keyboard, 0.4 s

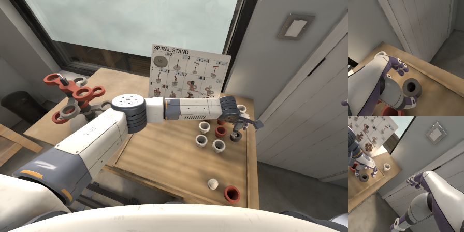R 450 245 179, 0 100 0, 0 0 100, 96, tips 15 -12 123, 21 106 124, 4 106 125, -13 107 122, -28 104 102. L 301 532 322, 16 97 -20, -75 -1 -67, 60, tips 15 -11 124, 23 -87 126, 6 -85 125, -10 -40 65, -21 -39 59. Base. Head 0 52. Camera 594, 0 79 62, 100 0 0

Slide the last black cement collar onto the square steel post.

L> f24 s1 z4 thumb 0 3 0 index 0 1 0 ring 0 0 1 little 0 -1 1
